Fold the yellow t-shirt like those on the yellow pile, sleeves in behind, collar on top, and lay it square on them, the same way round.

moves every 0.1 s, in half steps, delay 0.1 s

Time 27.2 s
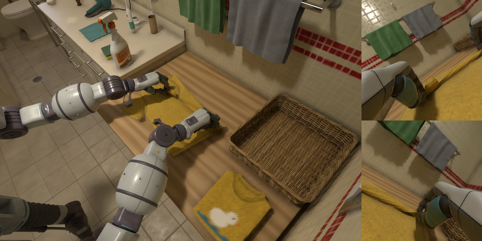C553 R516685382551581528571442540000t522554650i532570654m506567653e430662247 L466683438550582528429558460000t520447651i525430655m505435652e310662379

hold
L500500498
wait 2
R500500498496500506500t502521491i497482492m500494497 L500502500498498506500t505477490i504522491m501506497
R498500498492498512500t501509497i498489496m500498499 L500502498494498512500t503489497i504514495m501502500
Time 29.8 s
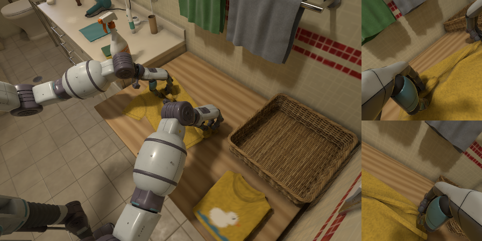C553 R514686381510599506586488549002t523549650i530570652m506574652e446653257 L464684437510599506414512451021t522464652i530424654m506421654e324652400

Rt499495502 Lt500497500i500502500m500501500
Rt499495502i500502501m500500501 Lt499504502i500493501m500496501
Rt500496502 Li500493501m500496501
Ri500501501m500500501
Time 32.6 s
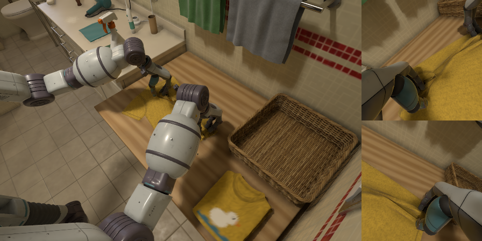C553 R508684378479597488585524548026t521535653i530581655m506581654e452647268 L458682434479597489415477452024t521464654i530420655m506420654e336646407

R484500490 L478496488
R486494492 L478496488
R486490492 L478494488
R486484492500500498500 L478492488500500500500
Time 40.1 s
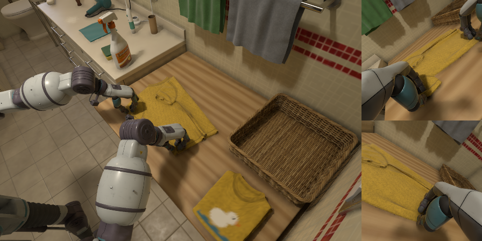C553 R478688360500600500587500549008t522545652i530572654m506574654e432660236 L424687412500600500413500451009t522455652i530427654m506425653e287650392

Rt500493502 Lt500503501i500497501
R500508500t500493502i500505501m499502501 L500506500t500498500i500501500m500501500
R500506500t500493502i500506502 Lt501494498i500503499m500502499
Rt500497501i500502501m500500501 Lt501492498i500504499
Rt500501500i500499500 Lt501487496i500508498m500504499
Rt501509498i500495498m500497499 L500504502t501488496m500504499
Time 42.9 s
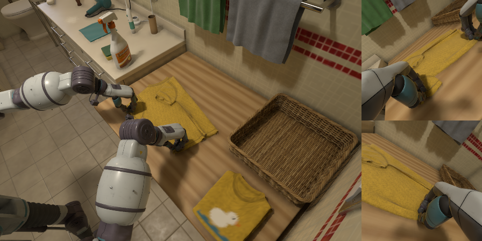C553 R478688360500600500587500549000t521552651i528568654m506565652e431661236 L424686412501600500413500451000t521447651i530431654m506434652e287650392

Lt504473488i499520491
Rt505527488m501494498 Lm500507497
Ri502479491 Li499521491
Rt505528488 L500506500
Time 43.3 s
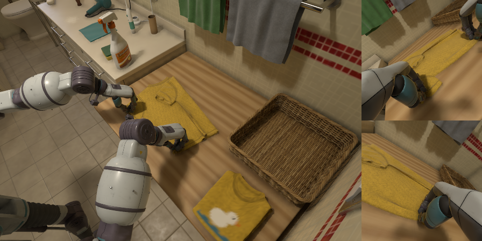C553 R478688360500600500587499549000t521553651i529568654m506565652e431661236 L424686412501600500413500451000t521447651i531431654m505435653e287650392

Lt504473487m501507496
R500506500m500493496
Rm500492496
hold
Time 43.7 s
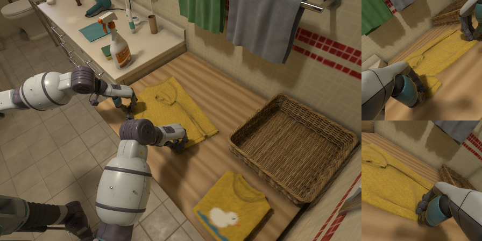C553 R478688360500600500587500549000t522557650i535563653m506566653e431661236 L424686412501600500413500451000t520447651i529431654m506435653e287650392

hold
R496502498 L500496502
R492498496 L500484502502500502500
R490494494498498500500 L500472502
R492492494 L502468502500500502500
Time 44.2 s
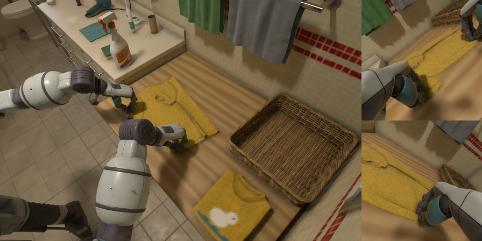C553 R477687359500600500587500549000t521557650i535563653m506566653e431661236 L424684412500600500413500451000t520447651i529431654m506435653e287650393

R496490496 L504466504
R498488500498500504500 L508464506498500504500
R504484502 L514462508
R506482504498500504500 L518464510498500504500
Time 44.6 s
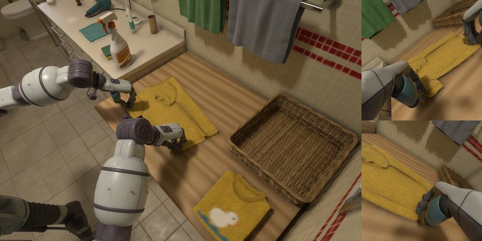C553 R476685359499600499587501549000t521557650i535563653m506566653e432660237 L425677413499600500413499451000t520447651i529431654m506435653e291649397

R508486504498500504500 L522466512498500506500
R508486506496500506500 L524468514496500506500
R512488506496500508500 L530470516496500506500
R514490508496500508500 L534472518496500508500
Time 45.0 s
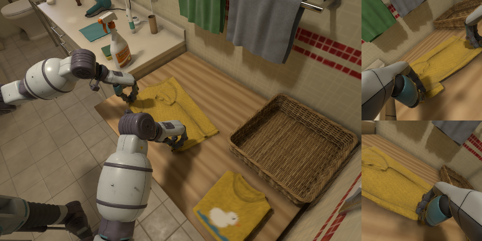C553 R478681359496600497587505549000t521557650i535563653m506566653e435659240 L429670416495600498413495451000t520447651i529431654m506435653e300648401

R514494508496500508500 L538474520496500508500
R514494510494500508500 L540478522496500508500
R516492510494500508500 L542484524494500508500
R516494510494500510500 L544486526494500510500
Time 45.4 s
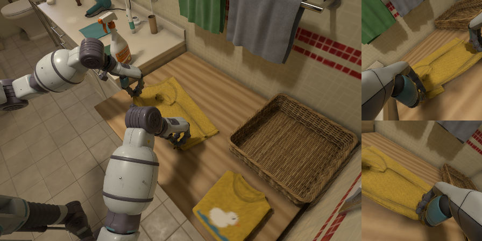C553 R480680361490599494586511549000t521557650i535563653m506566653e438658245 L436665419490599495413489451000t520447651i529431654m506435653e313647406

R518496510494500510500 L546490526494500510500
R518498510494500510500 L548492526496500510500
R520498510496500510500 L548496526496500508500
R518500510496500510500 L548496526496500508500
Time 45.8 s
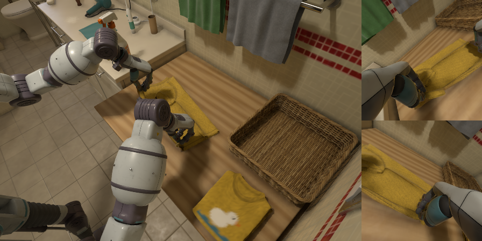C553 R483679363484598490585519548000t521557650i535563653m506565653e441656251 L446663424483598491415481452000t520447651i529431654m506434653e327645409

R518500508494500510500 L546500526494500510500
R518502510494500510500 L548504526494500510500
R518504510494500510500 L546510528494500510500
R516504510494500510500 L546514526496500508500
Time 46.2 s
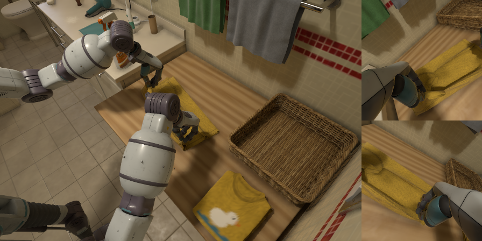C553 R487679365477596486584527548000t521557650i535563653m506565653e444654256 L455663430476596487416473453000t520447651i529431654m506434653e340641411

R518502510494500508500 L544514526496500508500
R516504510496500508500 L544516526496500508500
R518506510496500508500 L542518524496500508500
R516508508496502510500 L540520522496500508500
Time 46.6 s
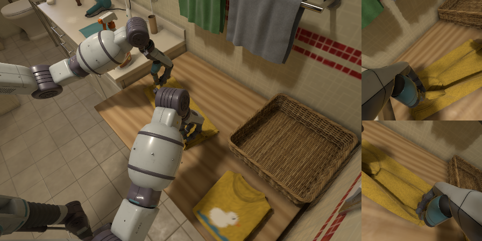C553 R490679367471594483582534547000t521557650i535563653m506565653e446652261 L463666435470594484418466454000t520447651i529431654m506434653e352637412

R516508508496502508500 L540522520496500506500
R514508508496500508500 L538522522496500506500
R514508508496500506500 L534526520496500506500
R514508508496500506500 L532526518498500506500
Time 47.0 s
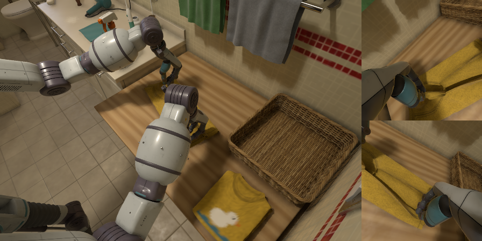C553 R493681368465592480580540545000t521557650i535563653m506565653e448650265 L471670439465591480420460455000t520447651i529431654m506434653e362633411

R512510508496500506500 L528526516498500506500
R512510506496500506500 L526526514498500506500
R510508506496500506500 L524524514498500506500
R510508506496500506500e514488512 L522526512498500504500
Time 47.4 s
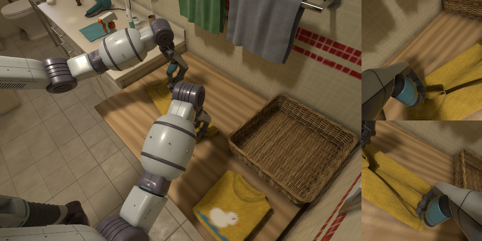C553 R495683369461589477578545544000t521557650i535563653m506565653e450648269 L476675442460589478423454456000t520447651i529431654m506434653e371630410

R508508506498500506500e518486506 L520522512498500504500
R510508504498500504500e522486500 L516524510498500504500
R508508504498500504500e520486500 L516520506498500504500
R508504502498500504500e520484500 L510520506498500504500
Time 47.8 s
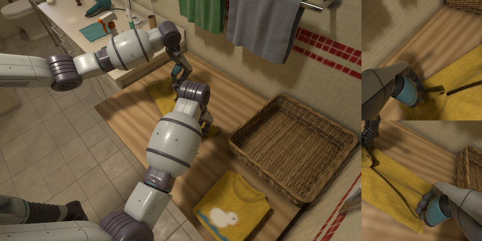C553 R497684370458587475576549543000t521557650i535563653m506565653e454645270 L480680444457587476424451457000t520447651i529431654m506434653e377627409

R502504502e512490498 L506510504
L502504502
hold
hold
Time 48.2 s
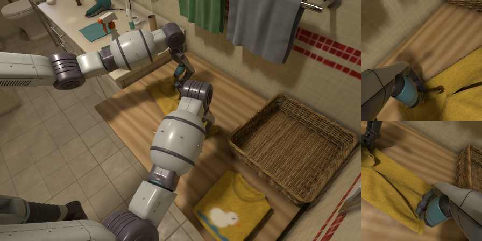C553 R497685371456586475575550542000t521557650i535563653m506565653e455644270 L481682445456586475425449458000t520447651i529431654m506434653e378626409

R502498500
hold
hold
R500502500 L500502500
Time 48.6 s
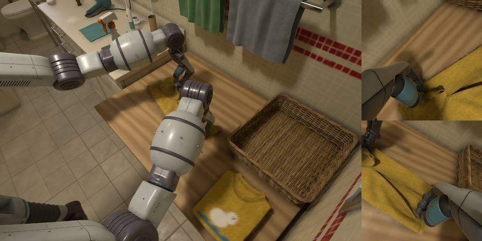C553 R497685371456586475575550542000t521557650i535563653m506565653e455644269 L481682445456586476425450458000t520447651i529431654m506434653e378626409

L500502500
hold
hold
hold
R496496498502500498500 L494492496502500498500
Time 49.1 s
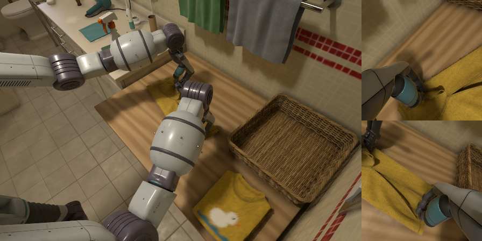C553 R497685371456586475575550542000t521557650i535563653m506565653e455644269 L481682445456586476425450458000t520447651i529431654m506434653e378626409

R492492496502500496500 L486482492502500496500
R488488492504500494500 L476472488504500494500
R486488492504500492500 L470468486504500492500
R484490490506500492500 L466470482504500492500
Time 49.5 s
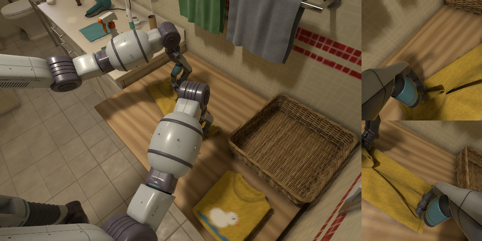C553 R496683370460589477577546544000t521557650i535563653m506565653e454646266 L477678443460589478423454456000t520447651i529431654m506434653e371630410

R482490492506500490500 L464468478504500492500
R480490490506500490500 L462466478504500490500
R478492488506500490500 L458464476504500490500
R476494486506500490500 L454466474504500490500
